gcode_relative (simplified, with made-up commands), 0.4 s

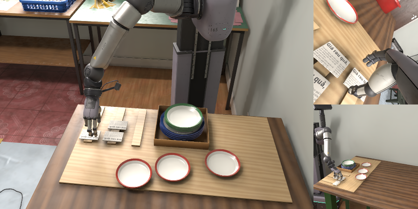R 416 -539 61, -1 0 -100, 97 -26 -1, 60, tips 12 3 104, 20 76 105, 5 76 105, -8 34 56. Base. Camera 1228 -450 796, -77 13 -62, 16 99 1

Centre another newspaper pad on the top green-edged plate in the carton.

G91 G1 X-0.9 Y-1.0 Z-29.6 A0.0 B0.0 C0.0 S59.9
